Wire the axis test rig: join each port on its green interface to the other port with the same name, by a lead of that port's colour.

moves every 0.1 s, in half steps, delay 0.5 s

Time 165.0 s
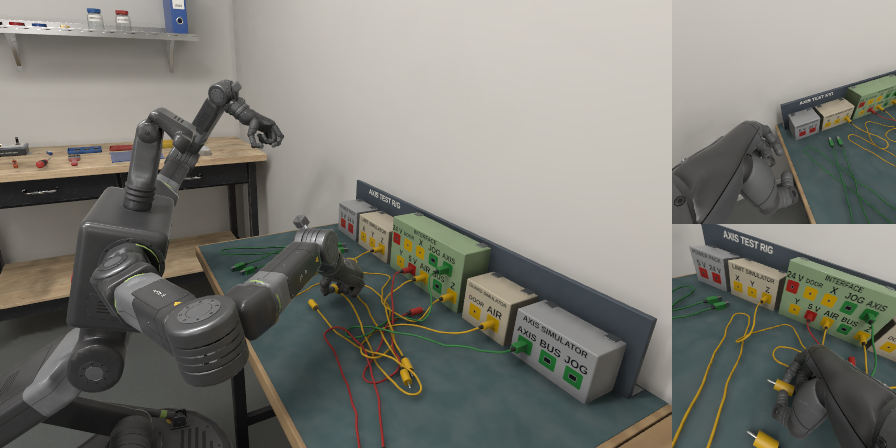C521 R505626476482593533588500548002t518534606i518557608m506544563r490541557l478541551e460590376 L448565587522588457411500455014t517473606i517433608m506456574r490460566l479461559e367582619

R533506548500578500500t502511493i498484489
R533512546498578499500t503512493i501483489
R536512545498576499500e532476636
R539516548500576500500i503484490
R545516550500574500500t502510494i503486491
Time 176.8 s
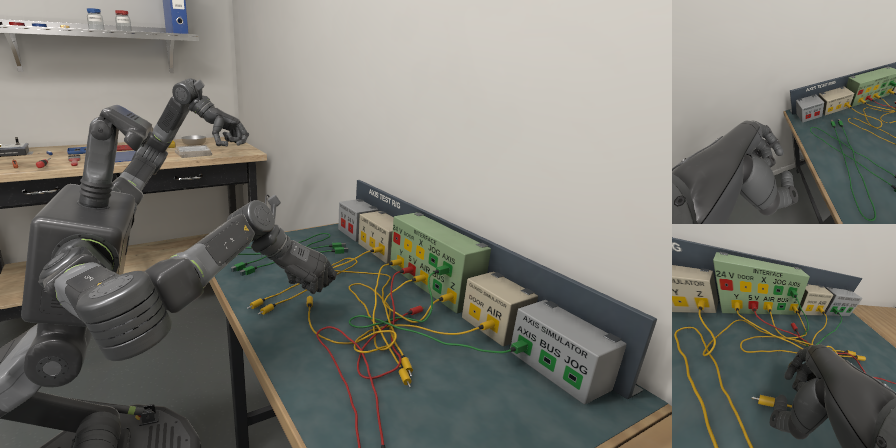C521 R490619464504593537600499491014t517527606i517567607m506543574r490540566l479539560e432583379 L420565592523588457412500453014t517473606i517433608m506456574r490460566l479461559e338582623

hold
hold
hold
hold
hold
hold
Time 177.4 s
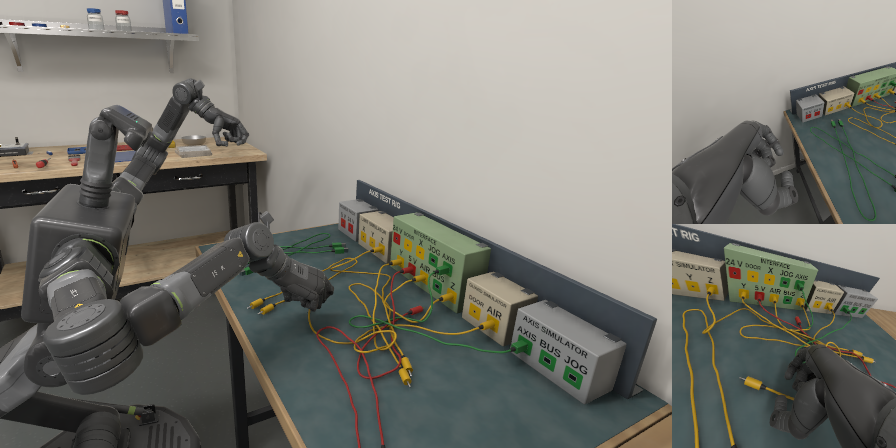C521 R489624458499593537600500502014t517527606i517567607m506543574r490540566l479539560e424590371 L420565592523588457412500453014t517473606i517433608m506456574r490460566l479461559e338582623

R499496502
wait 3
R497508523500498500500
R499518547500496500500
R500534563500494500500
R500544556500496500500e538490532
R498544536e524496524
R498536516e513500513
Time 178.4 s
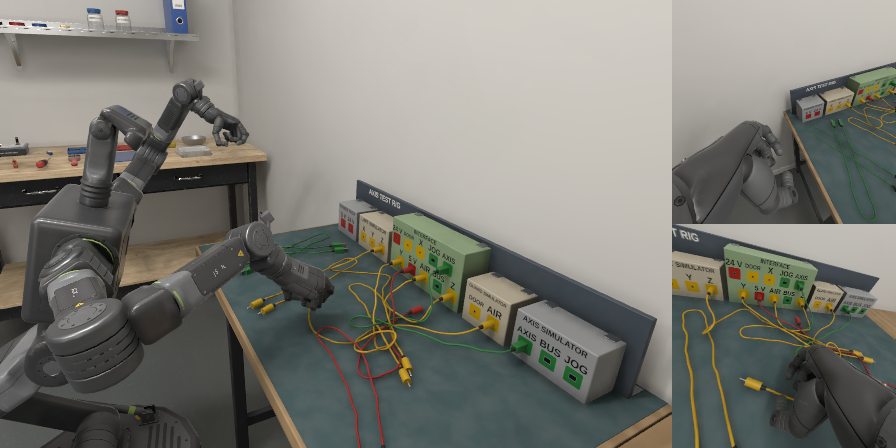C521 R489624458499593537600500502014t517527606i517567607m506543574r490540566l479539560e424590371 L420565592523588457412500453014t517473606i517433608m506456574r490460566l479461559e338582623

R498522503
hold
hold
Rt500502500i500498500
Rt500504501i500495501
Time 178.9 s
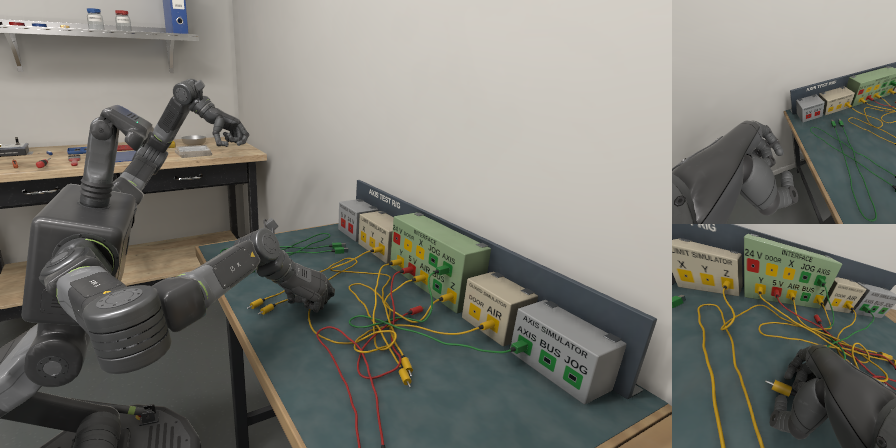C521 R489632470498593537600500506014t517527606i517567607m506543574r490540566l479539560e432588378 L420565592523588457412500453014t517473606i517433608m506456574r490460566l479461559e338582623

hold
Ri501495500
Rt500502500i501495500
Rt500502500i501495500
Rt499503500i500495500
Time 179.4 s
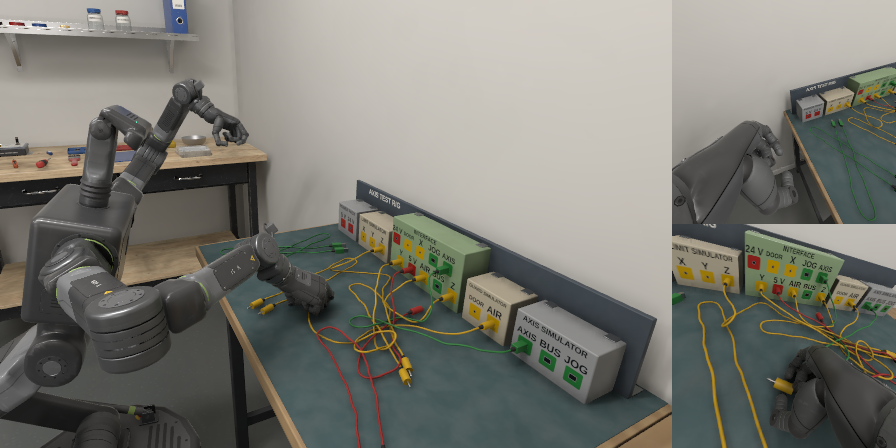C521 R489634470498593537600500505012t517528606i517566607m506543574r490540566l479539560e433588378 L420565592523588457412500453014t517473606i517433608m506456574r490460566l479461559e338582623

Rt499500500i500499500
Rt500504498i501495497m500500499r500500499l500501499
Rt501510495i502490494m500500497r500500497l500500497
Rt501514493i502487492l501500497
Rm500500497r500500497l501500497
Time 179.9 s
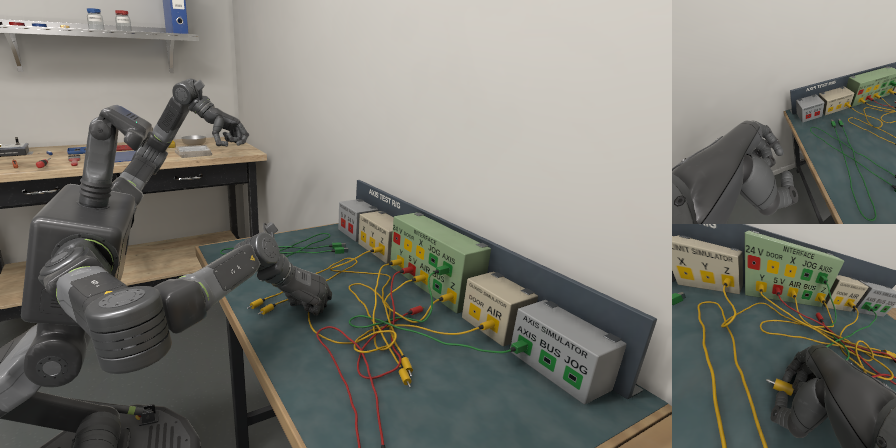C521 R489634470498593538600500505005t518531606i519559608m506543574r490540566l479539560e433588378 L420565592523588457412500453014t517473606i517433608m506456574r490460566l479461559e338582623

Rt501514494i500486492m500500497r500500497l501501497
Ri496487493m500500497r500500497
Rt503513494m500500497r500500497l500500498
Rt503513493m500500497r500500497l500500498
hold
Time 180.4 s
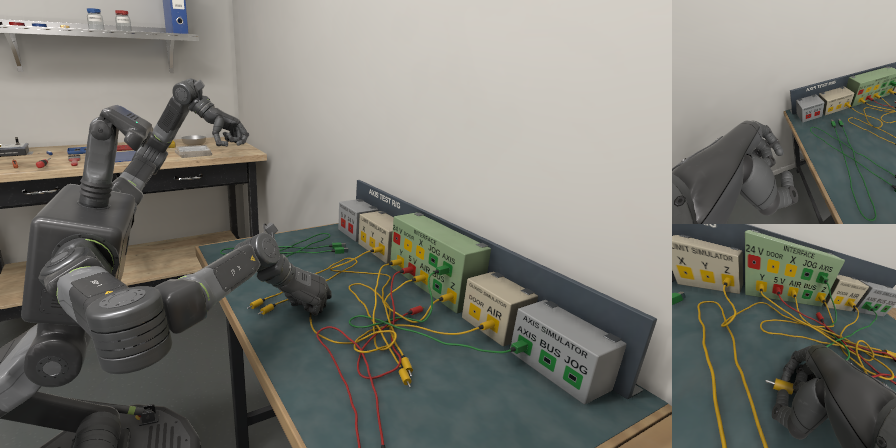C521 R489635471498593537600500505002t518534605i521558607m506543572r490540564l479539557e433588378 L420565592523588457412500453014t517473606i517433608m506456574r490460566l479461559e338582623

Rm500500497r500501498l500501498
R498494496
R498476496
R500450497t502513494m500501498r499501499l500501499
R498424499t501508496i502490495
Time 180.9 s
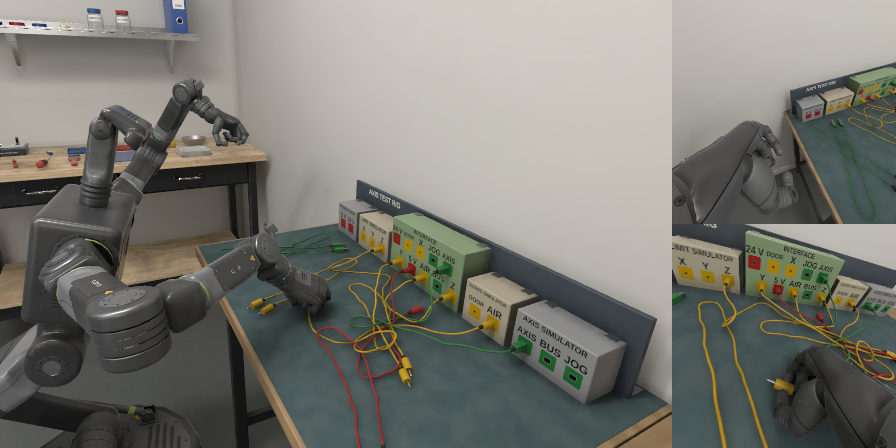C521 R489634471498593537600500505001t518534606i518558607m506544567r490540559l479540554e433588378 L420565592523588457412500453014t517473606i517433608m506456574r490460566l479461559e338582623

R498410499t501505498i501493497m500501499r500501499
R497408500r500501499
R498418499e500470510
R498432499r500502499e498470509
R498448499
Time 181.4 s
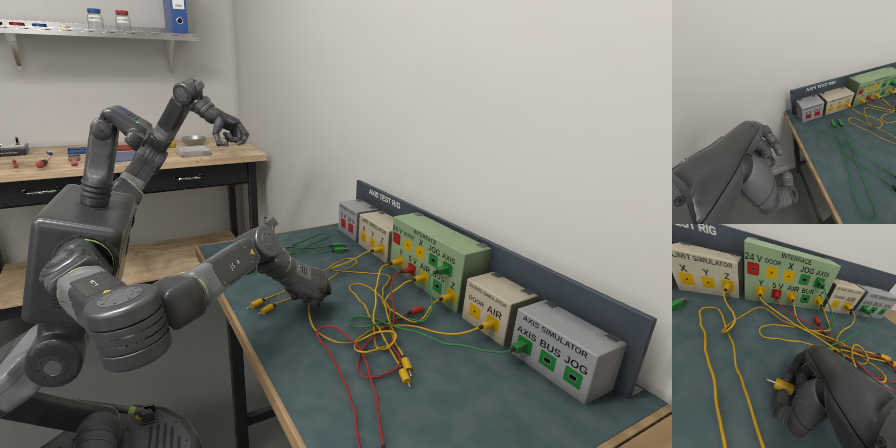C521 R489629470498593537600500505002t518534606i518558608m506544563r490541557l478541551e432587378 L420565592523588457412500453014t517473606i517433608m506456574r490460566l479461559e338582623

hold
R498490499
hold
hold
hold
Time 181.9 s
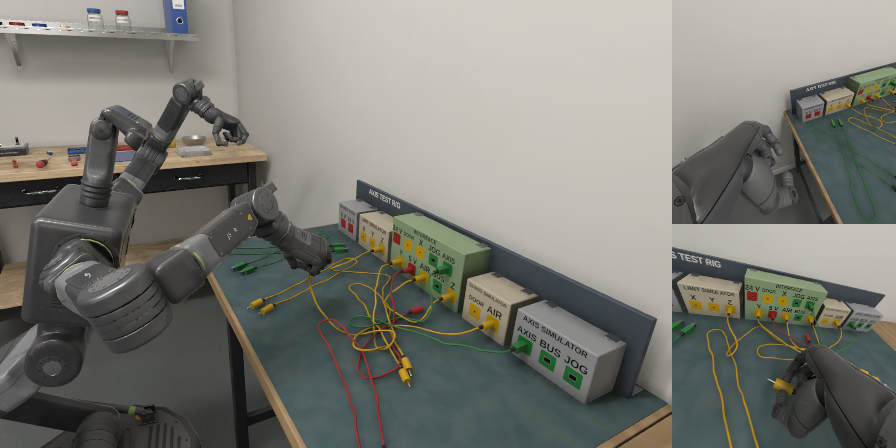C521 R489610470498593537600500505003t519534606i518558608m506545563r490543556l478542551e432581380 L420565592523588457412500453014t517473606i517433608m506456574r490460566l479461559e338582623

B503506500
B509517500
B517532500
B523543500
B527550500
B528551499
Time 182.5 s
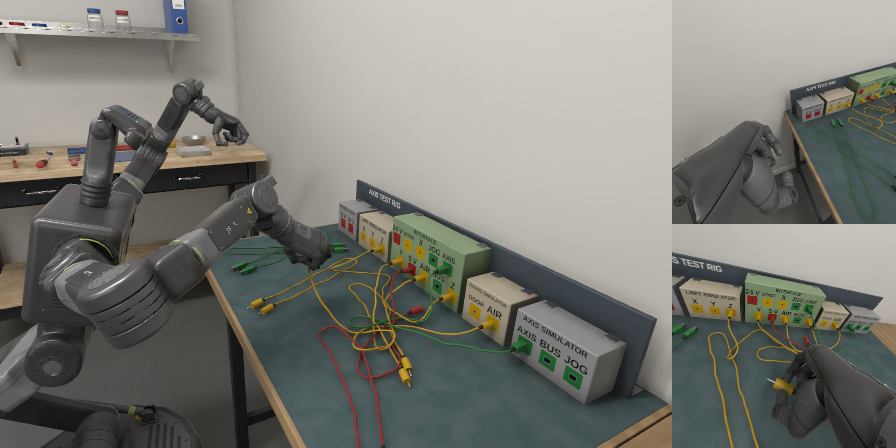C521 R489607470498593537600500505003t519534606i518558608m506545563r490543556l478542551e432579380 L420565592523588457412500453014t517473606i517433608m506456574r490460566l479461559e338582623

B525546499
B519537500
B512524500
hold
hold
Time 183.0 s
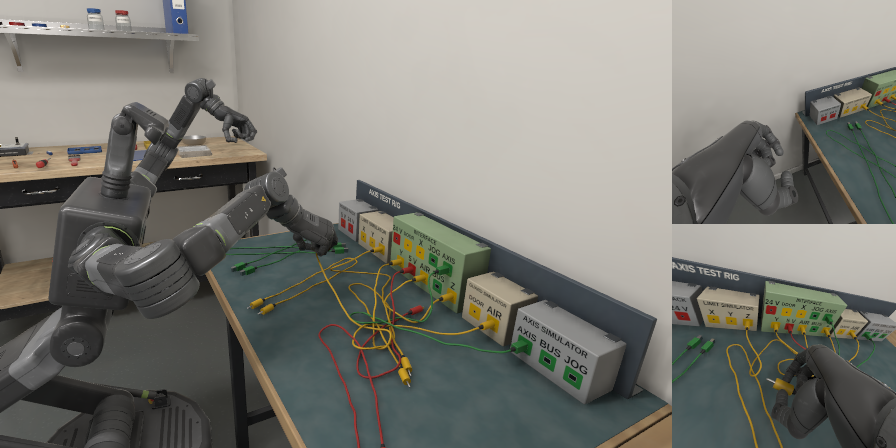C521 R493608492498593537600500505003t519534606i518558608m506545563r490543556l478542551e435579399 L423566614523587457412500453014t517473606i517433608m506456574r490460566l479461559e341582641

hold
hold
Rt500505498i502492495
hold
hold
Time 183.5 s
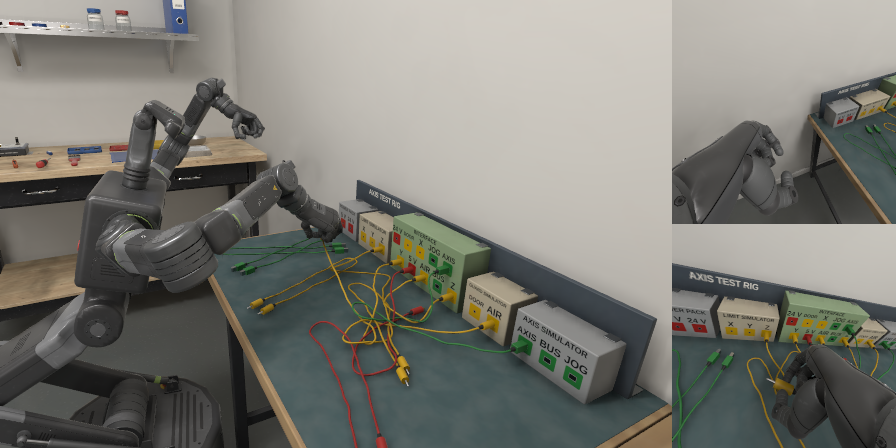C521 R495607507498593537600500505003t519534606i518558608m506545563r490543556l478542551e438580416 L426566629523587457412500453014t517473606i517433608m506456574r490460566l479461559e345581659

hold
R505506514500510500500
R512516530500524500500 L498498499
R519526550500542500500
R520528559500556500500
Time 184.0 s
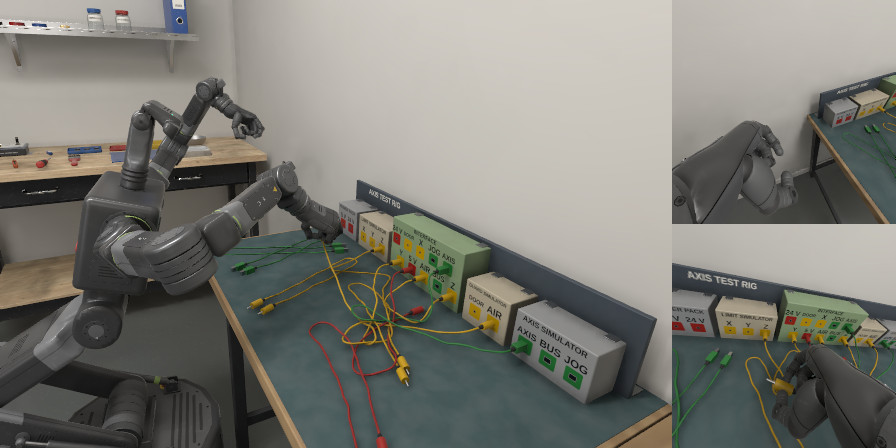C521 R495608506498593537600500505003t518533606i519558608m506545563r490543556l478542551e438579416 L426566628523588457412500453014t517473606i517433608m506456574r490460566l479461559e344582658

R521530561498566499500t500506497i501492495e555454606
R522530557498570499500t501508496i501490494
R522526553498570499500t501509495i502489493
R524526551500570500500t502511495i503488493
R530528553500570500500t502509496i502489494e538494638
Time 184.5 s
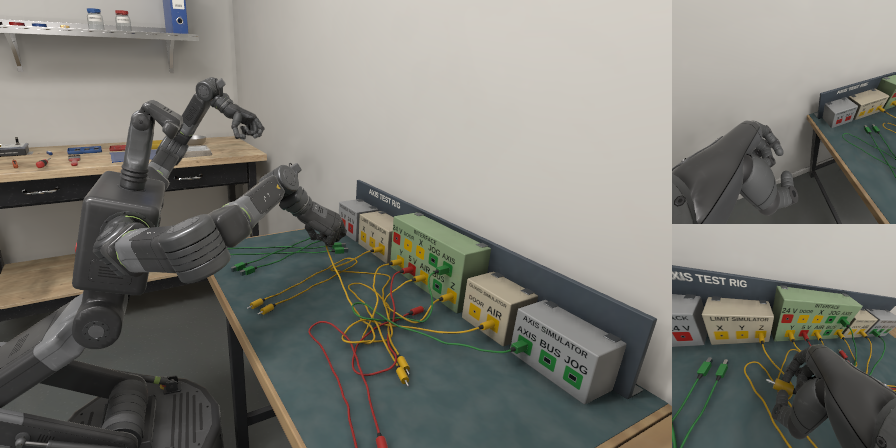C521 R498611513505593537599500486003t518533606i519558608m506545563r490543556l478542551e442577422 L426565628523588457412500453014t517473606i517433608m506456574r490460566l479461559e345582659

R537530554500568500500t502510495i498488492e530504642
R542532550500560500500t504512494i497487492e521514630
R546530545500548500500t504511494i498488492
R543524533500528500500t505512493i496488492
R535518520t504511494i501489493
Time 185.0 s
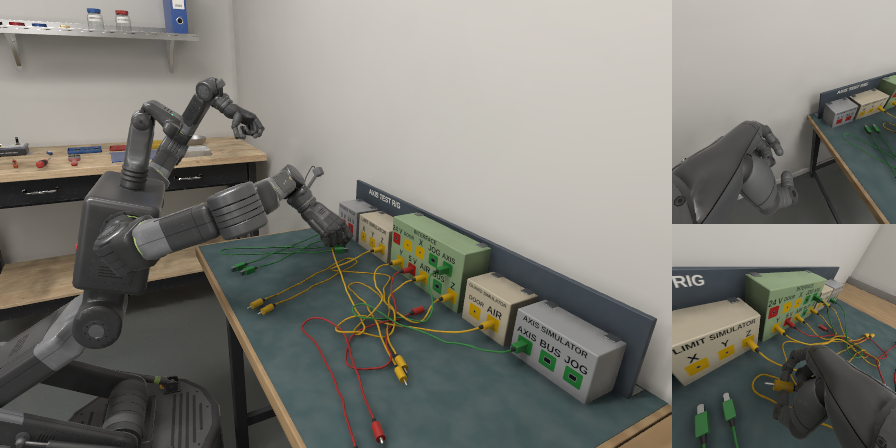C521 R505619526524593527575500434002t517534606i525557608m506545563r490543556l478542551e455569449 L426565628523588457412500453014t517473606i517433608m506456574r490460566l479461559e344582659

R521510509501502498500t502510495i502490495
Rt501505497i501494497
hold
hold
hold
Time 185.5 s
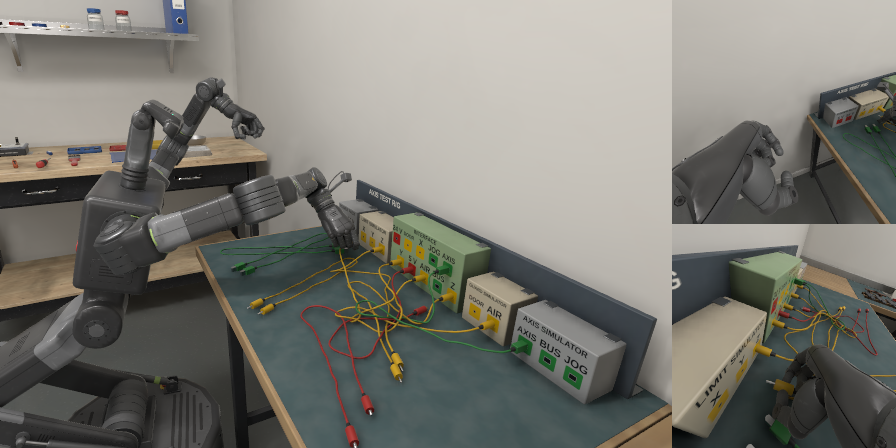C521 R516626537532593516544500410002t518534606i518557607m506545563r490543556l478542551e460572478 L426566628523588457412500453014t517473606i517433608m506456574r490460566l479461559e344581659

hold
hold
hold
hold
R509496502
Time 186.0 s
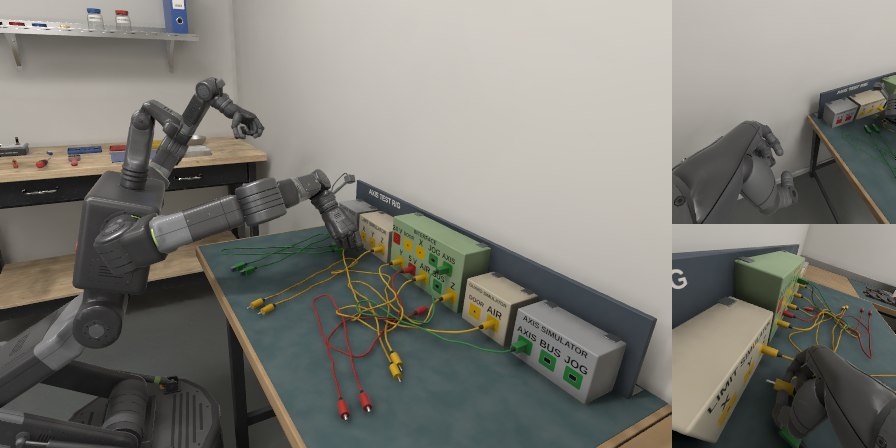C521 R518627538533593516544500410003t518534606i518558608m506545563r490543556l478542551e460574481 L426565628523588457412500453014t517473606i517433608m506456574r490460566l479461559e344581659

R520496507
R525496510499500502500
R523496510
R520496507
R512496507
R511498506
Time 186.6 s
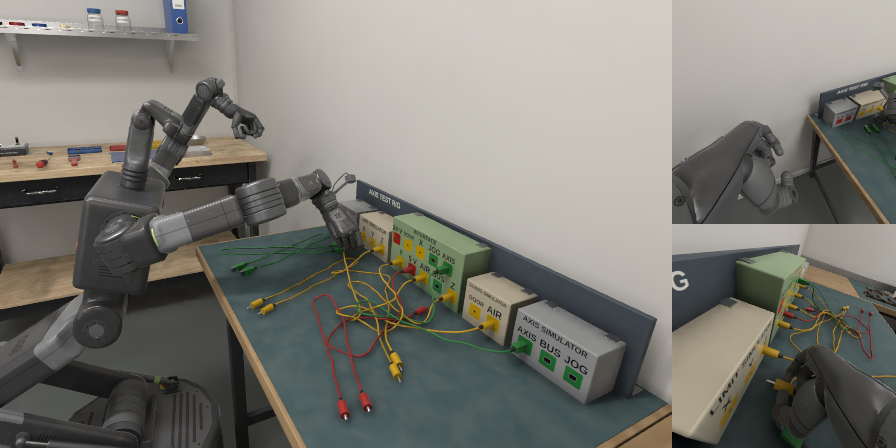C521 R519627538533593516544500410003t518534606i518558608m506545563r490543556l478542551e460574481 L426565628523588457412500453014t517473606i517433608m506456574r490460566l479461559e344581659

R512498504
R508498503
hold
Rt502506497i502491495
Rt502508496i502489494
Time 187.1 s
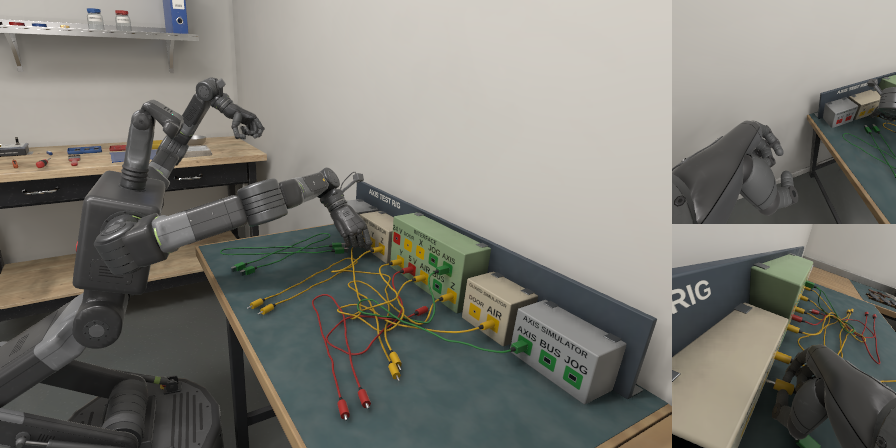C521 R524627541532594515544500410003t518534606i518558608m506545563r490543556l478542551e460576486 L426565628523588457412500453014t517473606i517433608m506456574r490460566l479461559e344581659

Rt502510495i502488493
Rt503511495i503487493
Rt503513494i503486492
Ri503485491
hold
Rt503513493
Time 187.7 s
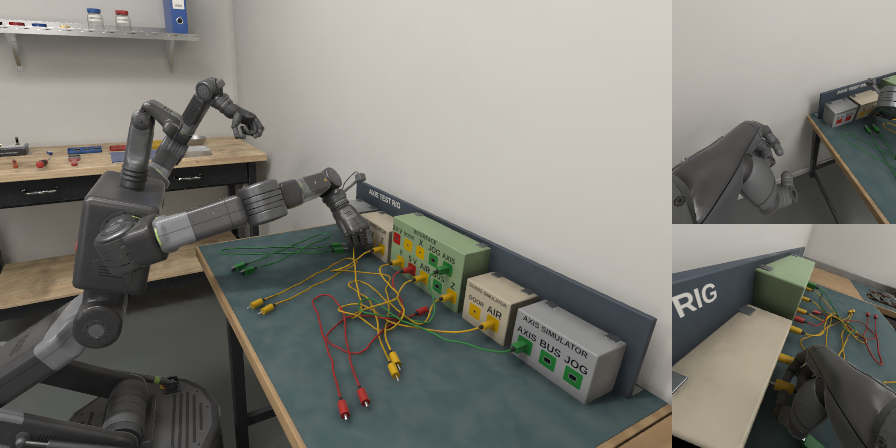C521 R525627541532593515544500410002t518534606i518558608m506545563r490543556l478542551e460577488 L426565628523588457412500453014t517473606i517433608m506456574r490460566l479461559e344581659

hold
R502498501t503520488i503480486
R505498504500502500500t503523486i504478483
R507498508500504500500t504524485i505477483
R508496509
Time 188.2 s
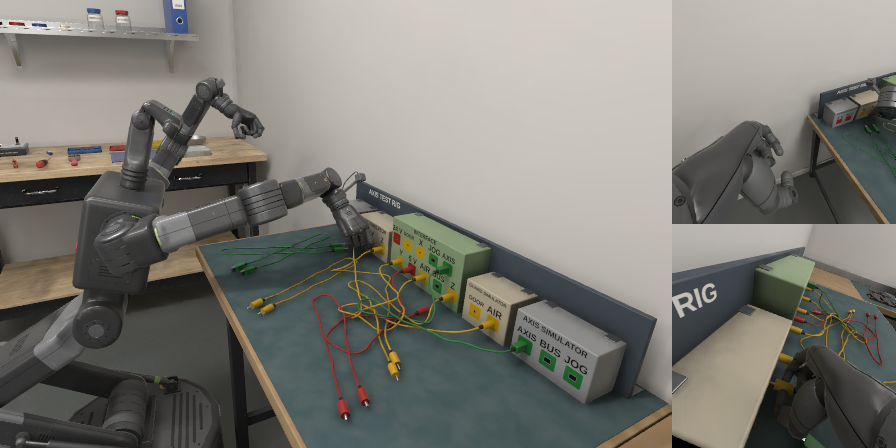C521 R525627541532593515544500410002t518534606i519558608m506545563r490543556l478542551e460577488 L426565628523588457412500453014t517473606i517433608m506456574r490460566l479461559e344581659

R508496509
R510498510501500498500
R511498511
R511498511
R511496511
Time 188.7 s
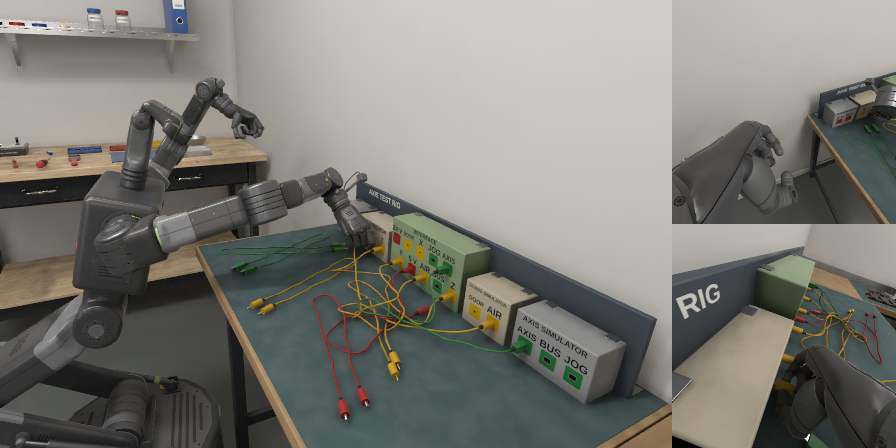C521 R526627542532594515542500409001t517535606i518557607m506545563r490543556l478542551e460578489 L426565628523588457412500453014t517473606i517433608m506456574r490460566l479461559e344581659

Rt504523485
hold
hold
hold
hold
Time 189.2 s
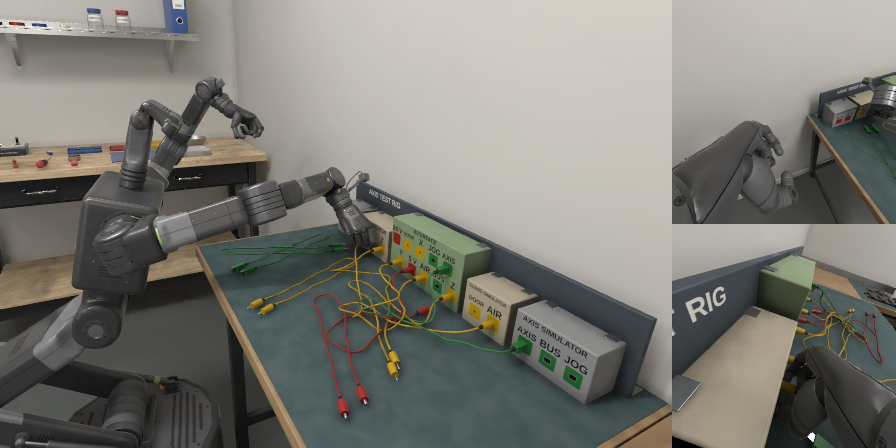C521 R528627543532594515541500409001t516535605i518558607m506545563r490543556l478542551e460579492 L426565627523588457412500453014t517473606i517433608m506456574r490460566l479461559e344582659

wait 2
R503496502
R500496497t505517490i504481488
R500496497t501506497i501492497
R500496497t499500500i500500501
Rt500499500i500501500
R500498497t500498500i500501499
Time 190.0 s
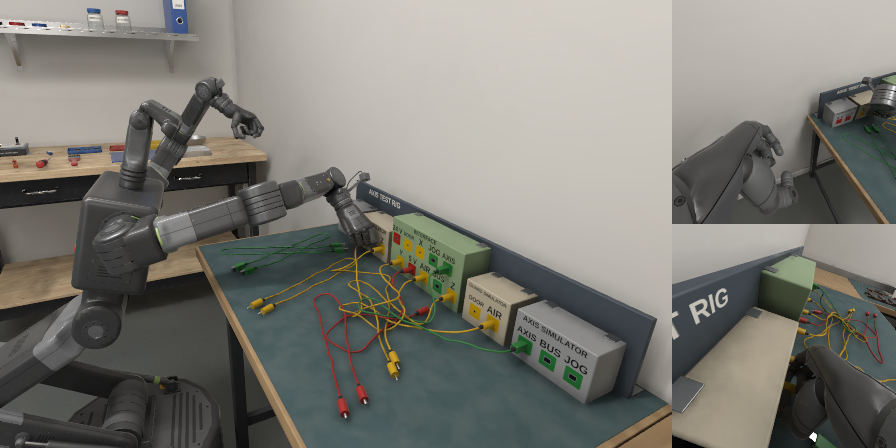C521 R528627543533593515541500409001t514536605i518558608m506545563r490543556l478542551e460579493 L426565628523588457412500453014t517473606i517433608m506456574r490460566l479461559e344582659

Rt500497500i500501499
R496496495t501495500i500504499m500500502r500499501l500499501
R490484493t502494500i499505499m500499506r500499502l501497503e497486498
R481470488t503496501i500503500m500498507r500498506l501498505e496476489
R467460480t502497501i499503500m500499507r500499504e497470475
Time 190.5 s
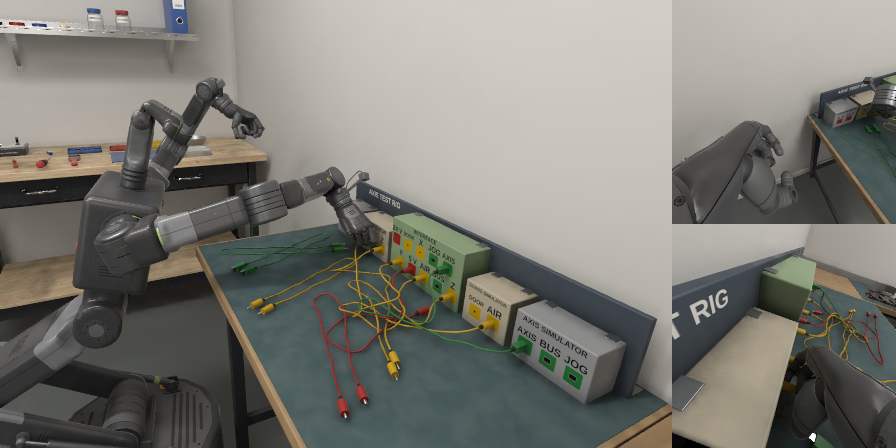C521 R528627543533593515542500409003t514535606i518560609m506545563r490543556l478542551e460579492 L426566628523588457412500453014t517473606i517433608m506456574r490460566l479461559e344581659

R455462473i500502500m500500505r500499507l500500503e497472458
R451468472m500501504r500499505e494468455
R455476473r500499503l500500502e495476464
R472486484r500500502
Rl500500502
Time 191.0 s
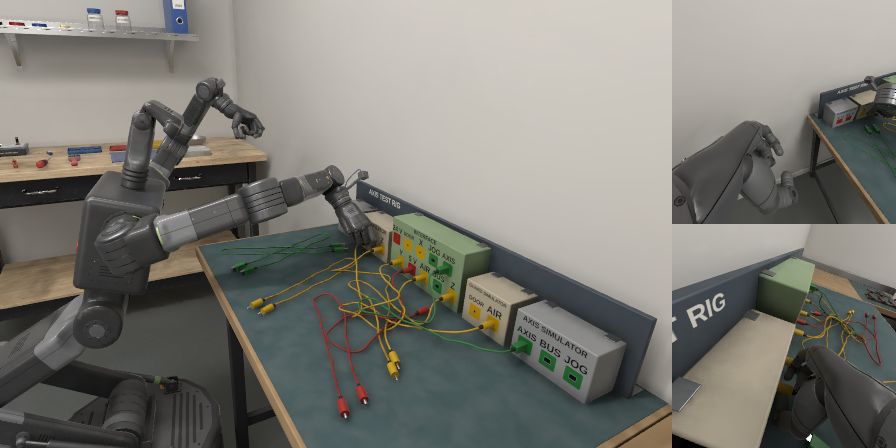C521 R527624542533593515542500409012t516528606i517565608m506543568r490542559l479539554e460576490 L426566628523588457412500453014t517473606i517433608m506456574r490460566l479461559e344582659

hold
R498498499l500500502
hold
hold
hold
